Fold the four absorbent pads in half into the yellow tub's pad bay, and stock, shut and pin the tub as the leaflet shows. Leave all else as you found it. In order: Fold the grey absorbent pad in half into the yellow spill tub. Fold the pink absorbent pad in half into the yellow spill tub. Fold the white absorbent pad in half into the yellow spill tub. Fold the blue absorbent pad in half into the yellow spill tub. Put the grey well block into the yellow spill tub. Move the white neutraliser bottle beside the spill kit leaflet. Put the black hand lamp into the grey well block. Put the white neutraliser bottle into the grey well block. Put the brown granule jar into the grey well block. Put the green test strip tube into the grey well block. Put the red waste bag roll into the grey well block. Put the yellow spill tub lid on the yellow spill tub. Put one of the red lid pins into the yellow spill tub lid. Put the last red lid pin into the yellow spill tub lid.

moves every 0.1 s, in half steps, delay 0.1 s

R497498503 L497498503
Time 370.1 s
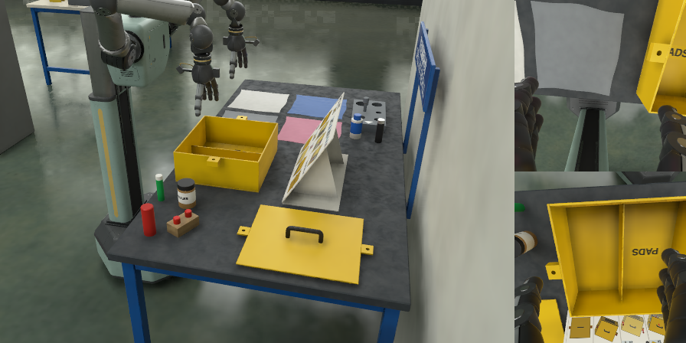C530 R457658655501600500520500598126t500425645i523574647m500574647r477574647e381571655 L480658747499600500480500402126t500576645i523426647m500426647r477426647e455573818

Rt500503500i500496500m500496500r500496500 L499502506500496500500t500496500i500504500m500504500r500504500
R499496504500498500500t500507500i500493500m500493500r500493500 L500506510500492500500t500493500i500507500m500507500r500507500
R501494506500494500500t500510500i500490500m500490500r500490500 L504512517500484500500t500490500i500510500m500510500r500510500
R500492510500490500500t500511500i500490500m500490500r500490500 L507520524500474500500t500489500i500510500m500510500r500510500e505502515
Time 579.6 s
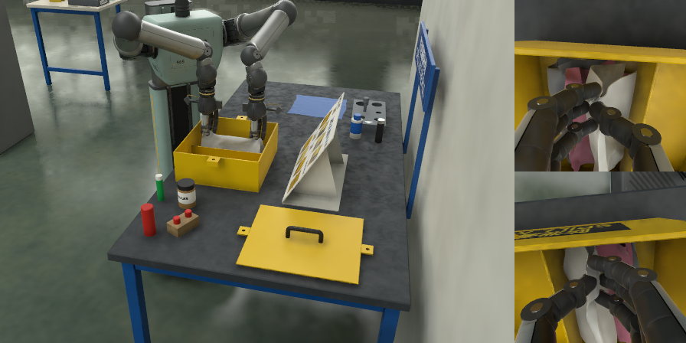C530 R456701690500600500524500597001t500487643i523496645m500506646r477498645e393596669 L501702678500600499476499403000t500497642i523492646m500481646r477492645e528599743

R503520523 L504520526500498500500
R503520523 L503520523
R503520521500498498500 L503520521
R502520519 L503520521
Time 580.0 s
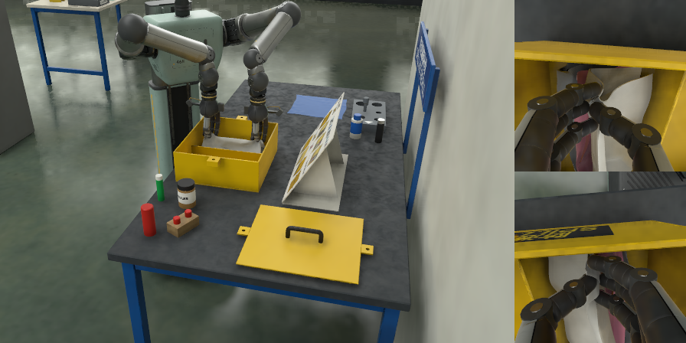C530 R457706695500600500523500597001t500487643i523496645m500506646r477498645e397598669 L503707684500600499477499403000t500497642i523492646m500481646r477492645e532601745

R502520519 L502520519e505504503
R502520517 L502520517e504506501
R500518516 L502518517
R501514513 L501514513
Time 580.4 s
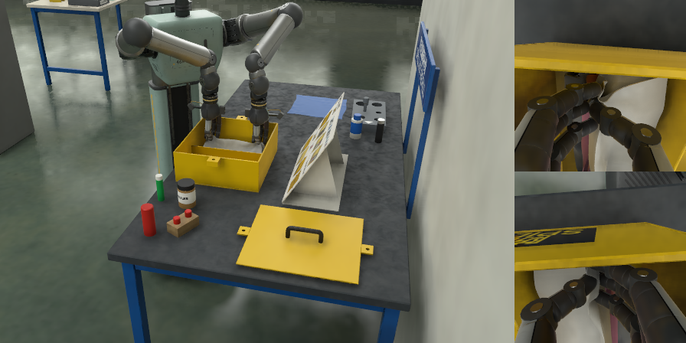C530 R458710698500600500522500597001t500487643i523496645m500506646r477498645e401601669 L503711687500600499477499403000t500497642i523492646m500481646r477492645e534602746

R500508508 L500508508
hold
hold
R500498502
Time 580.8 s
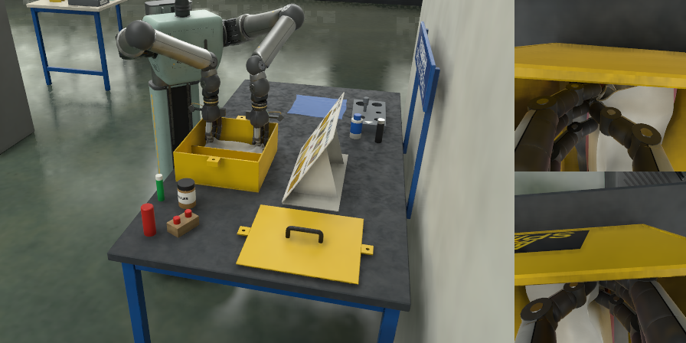C530 R458713700500600500522500597001t500487643i523496645m500506646r477498645e402603669 L504714689500600499477499403000t500497642i523492646m500481646r477492645e535603747

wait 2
R498500498t500501500i500505501m500501500r500505501 L498498498t500504501i500498500r500498501
R497500493t500496501i500515502m500507501r500513502 L497498495t500514502i500493501m500502500r500494501
R497498495t500494502i500519502m500512501r500517501 L497498495t500521502i500491501r500491501
Rt500493502i500517501r500516501 Lt500519502i500492501m500500501r500492501
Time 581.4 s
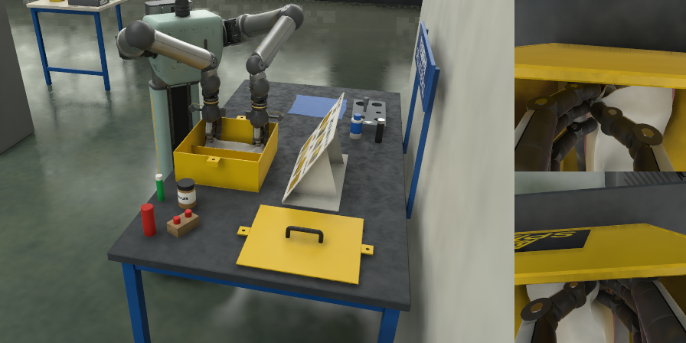C530 R458713699500600500522500597002t500487643i523500645m500507646r477502646e402603669 L504714688500600499477499403001t500501643i523490646m500482646r477490646e534603746

Rr500510500
Ri500506500
Rt500499500
hold
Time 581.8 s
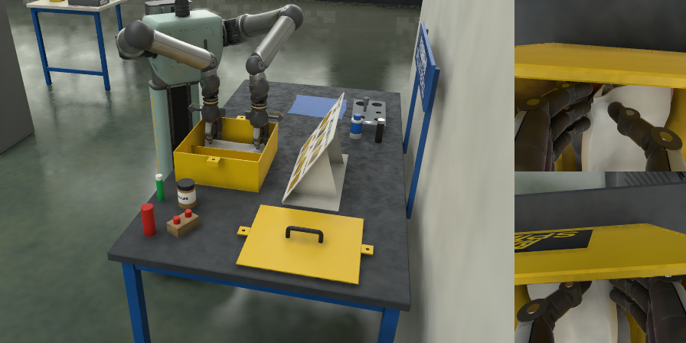C530 R458713699500600500522500597019t500481645i523517646m500517647r477517646e401603669 L504714688500600499477499403019t500518645i523482647m500482647r477483647e534604746

R498494502 L498494502
R498488502 L498488502
R500480502 L500478502
R500472502 L500470502
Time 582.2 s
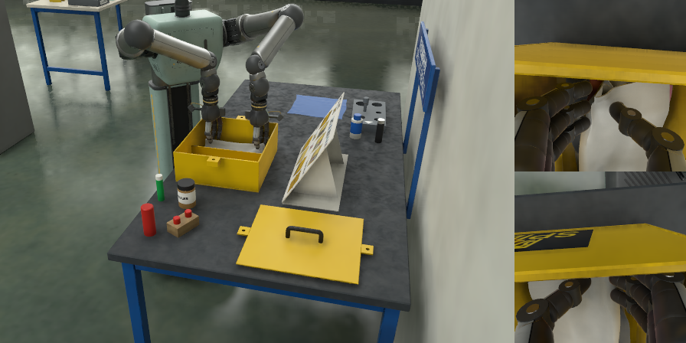C530 R458712699500600500522500597019t500481645i523518646m500518647r477518646e401602669 L503713688500600499477499403020t500519645i523482647m500482647r477482647e534603747

R500468500 L500468502
R498464500e493474511 L500466502500498500500
R498460500 L500462502
R500456500 L500454500
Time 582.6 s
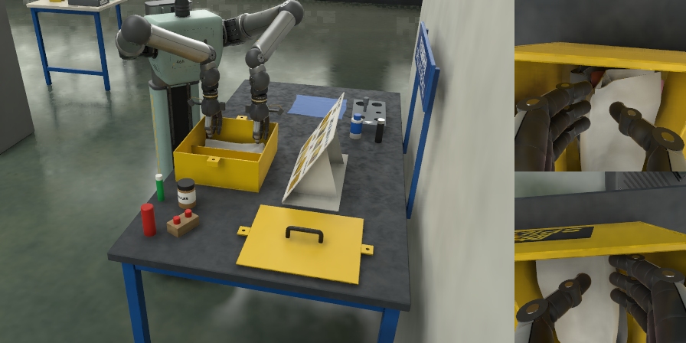C530 R458705699500600500522500597019t500481645i523518646m500518647r477518646e399598670 L504706688500600499478499403020t500519645i523482647m500482647r477482647e534599749

R500442498 L500440498
R501428496500500502500 L503428497
R503422495 L503422495
R504424493 L503422495
